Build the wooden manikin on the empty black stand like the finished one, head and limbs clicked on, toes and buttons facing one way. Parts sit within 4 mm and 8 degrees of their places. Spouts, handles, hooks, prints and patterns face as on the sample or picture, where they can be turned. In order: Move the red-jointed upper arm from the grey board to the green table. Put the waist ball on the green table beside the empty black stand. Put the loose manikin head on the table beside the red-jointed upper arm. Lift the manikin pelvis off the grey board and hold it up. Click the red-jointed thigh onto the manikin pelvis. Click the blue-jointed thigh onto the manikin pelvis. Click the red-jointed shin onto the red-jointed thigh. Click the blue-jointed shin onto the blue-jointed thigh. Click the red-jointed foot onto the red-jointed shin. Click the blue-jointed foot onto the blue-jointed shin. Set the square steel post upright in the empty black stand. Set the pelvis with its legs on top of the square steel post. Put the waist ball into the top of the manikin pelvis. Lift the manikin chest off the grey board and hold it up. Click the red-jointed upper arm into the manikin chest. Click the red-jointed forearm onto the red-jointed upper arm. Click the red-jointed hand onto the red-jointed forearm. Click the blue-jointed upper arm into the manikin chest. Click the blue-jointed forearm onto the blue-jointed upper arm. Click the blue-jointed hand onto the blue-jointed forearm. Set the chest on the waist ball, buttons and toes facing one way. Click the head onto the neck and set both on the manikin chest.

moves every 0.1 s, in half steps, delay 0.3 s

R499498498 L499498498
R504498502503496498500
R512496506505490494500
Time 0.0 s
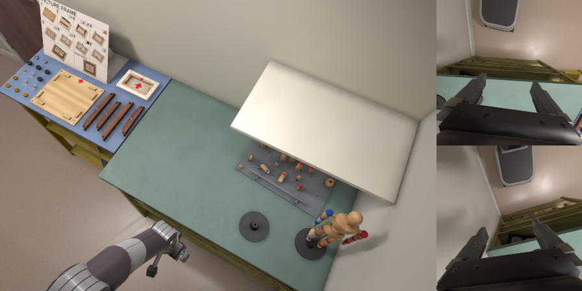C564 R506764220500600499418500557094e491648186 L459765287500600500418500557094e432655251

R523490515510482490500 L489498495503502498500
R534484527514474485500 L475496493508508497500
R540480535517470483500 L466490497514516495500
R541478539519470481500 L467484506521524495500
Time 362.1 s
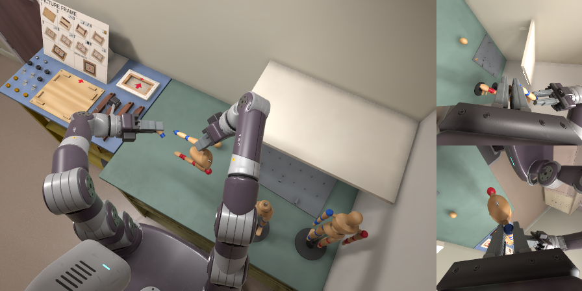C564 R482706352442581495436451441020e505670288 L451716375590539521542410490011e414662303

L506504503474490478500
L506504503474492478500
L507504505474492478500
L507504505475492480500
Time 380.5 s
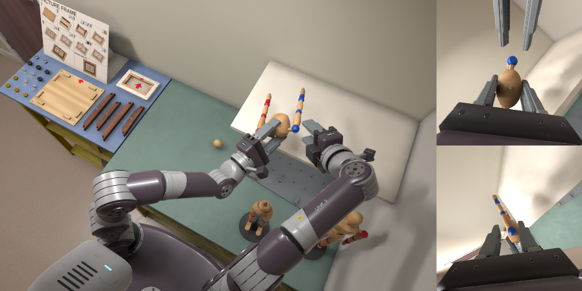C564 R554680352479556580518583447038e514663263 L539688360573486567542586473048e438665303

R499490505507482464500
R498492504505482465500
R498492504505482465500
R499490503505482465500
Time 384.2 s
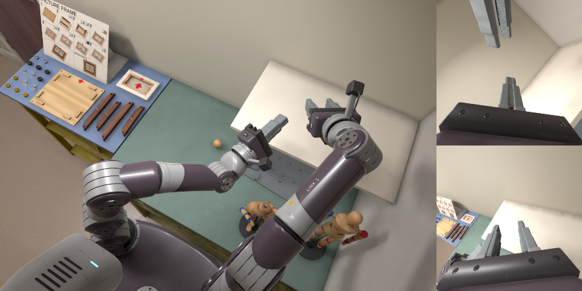C564 R556658358498558581600501503038e513650265 L539675360573486567542586472000e438651303

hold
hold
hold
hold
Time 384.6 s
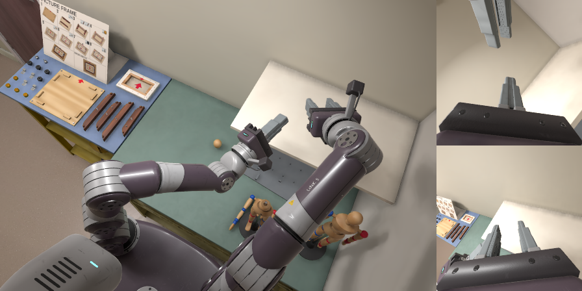C564 R556658358498558581600501503038e513650265 L539675360573486567543586472000e438651303

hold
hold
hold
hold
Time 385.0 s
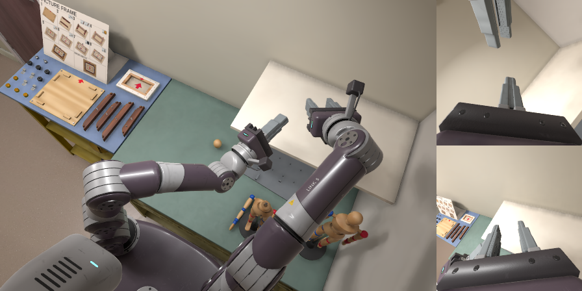C564 R556658358498558581600501503038e513650265 L539675360573486567543586472000e438651303

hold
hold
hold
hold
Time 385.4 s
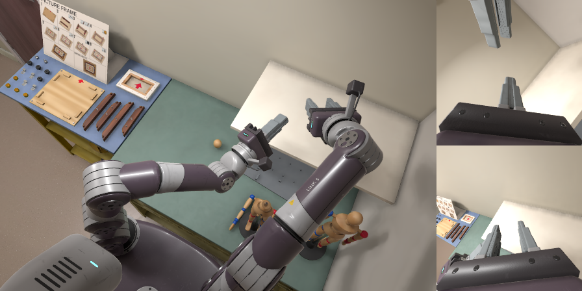C564 R556658358498558581600501503038e513650265 L539675360573486567543586472000e438651303

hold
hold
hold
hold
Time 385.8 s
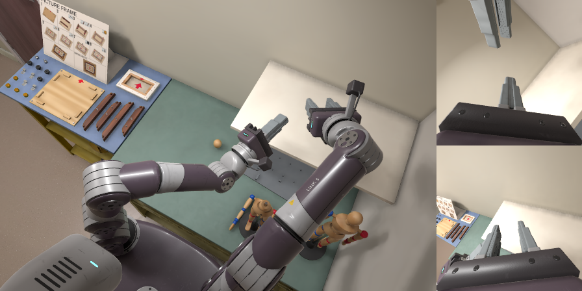C564 R556658358498558581600501503038e513650265 L539675360573486567543586472000e438651303

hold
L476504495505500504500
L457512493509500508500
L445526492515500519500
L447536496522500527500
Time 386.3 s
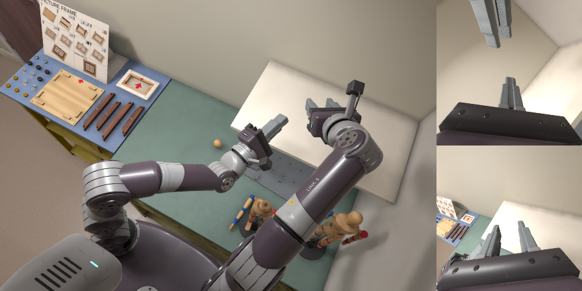C564 R556658358498558581600501503038e513650265 L539675360573486567542586472000e438651303

L454540496527502531500
L466544497527504531500
L476544498525504532500
L480544498525504532500
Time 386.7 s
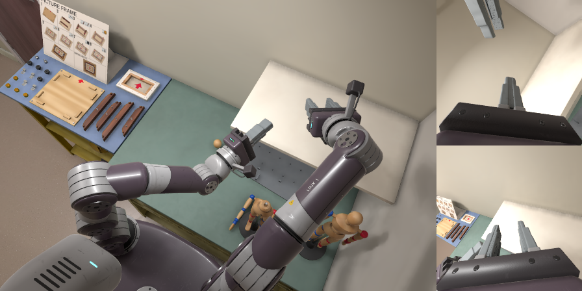C564 R556658358497558581600501503038e513650265 L528681358575488565529594484000e432650302

L482544497527504531500
L484546496527506531500
L486548496525508532500
L491546496524510530500
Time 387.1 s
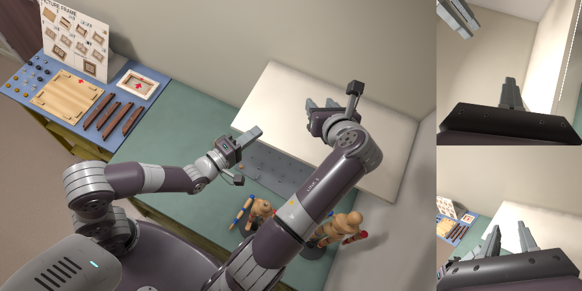C564 R556658358498558581600501503038e513650265 L524690358579494561507600502000e429649302

L491548496524510530500
L492548493524510530500
L493548492526512529500
L493550492526514529500
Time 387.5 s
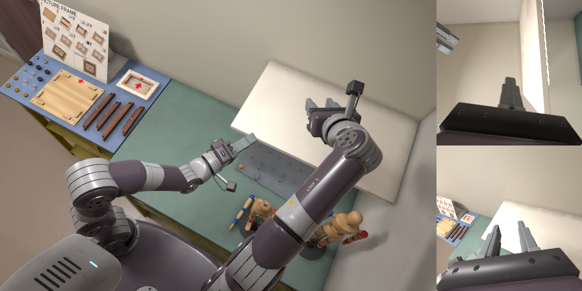C564 R556658358498558581600501503038e513650265 L522701357583501555483596523000e431650304

L493552492524514530500
L495552491523514528500
L495552491523516528500
L495552491525518527500
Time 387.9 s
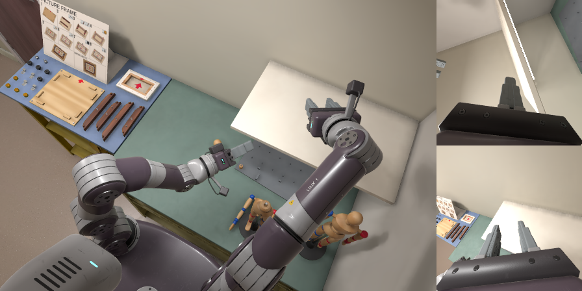C564 R556658358498558581600501503038e513650265 L521711356587509549468586540000e433651306

L496552489524520526500
L496554489524520526500
L495556487522522526500
L495556487521524525500
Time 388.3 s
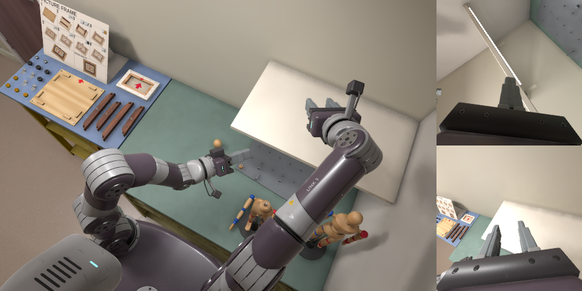C564 R556658358498558581600501503038e513650265 L520723354589520540458568561000e438653311

L495556487522524522500
L494556485522526522500
L494556485522526522500
L494556485521528520500
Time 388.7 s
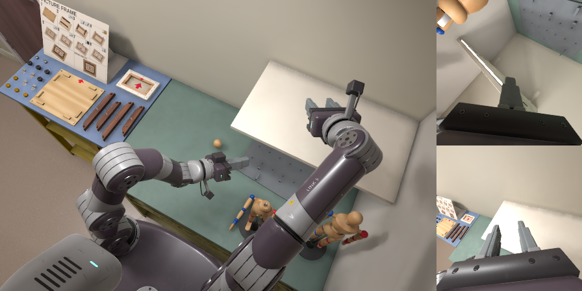C564 R556658358498558581600501503038e513650265 L520736352591530529459549577000e442657316

L494558485520530519500
L493558483521530516500
L491558484521532516500
L491558484520532514500
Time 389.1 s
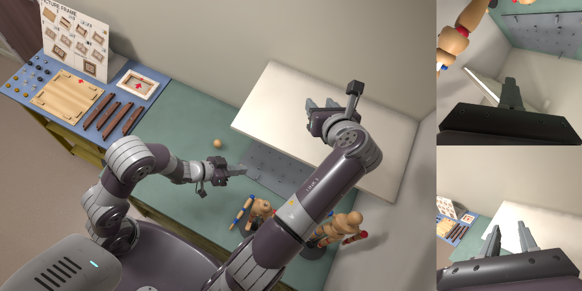C564 R556658358498558581600501503038e513650265 L519746350590539518468532589000e445660321

L493558483519532512500
L493560483519534512500
L493560483518536511500
L491560484517536509500
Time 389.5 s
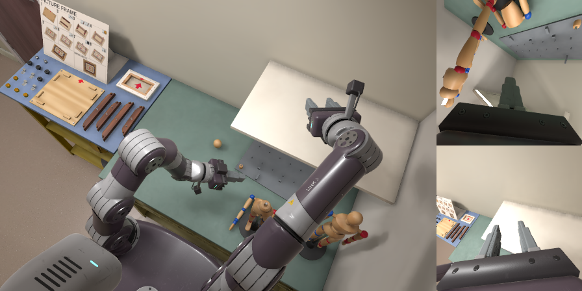C564 R556658358498558581600501503038e513650265 L518760346588548502490514598000e451667330

L492560486516536507500
L493564488516536507540
L497566490515536505540
L500568493514538504540
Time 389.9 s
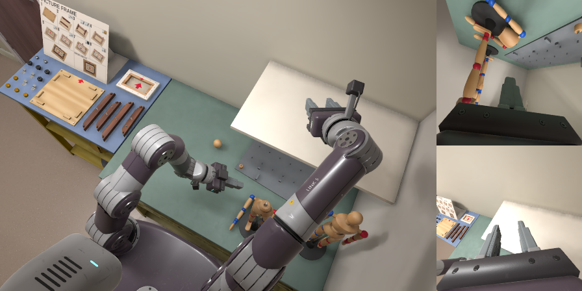C564 R556658358498558581600501503038e513650265 L517774343583555486515502599000e456676338

L507572496515538503540
L516574500515536503526
L532570503514530504500
L542560506511524503500
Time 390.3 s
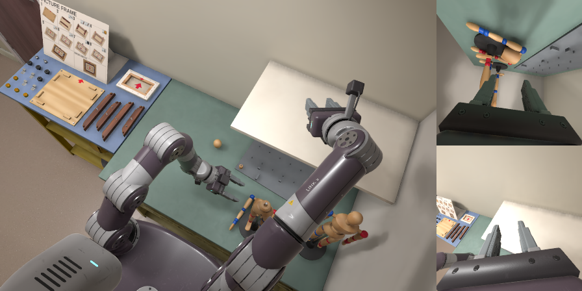C564 R556658358498558581600501502038e512650265 L517786342576559472538494592068e459684344

L541540504507514500500
L531520501
L515506498
hold
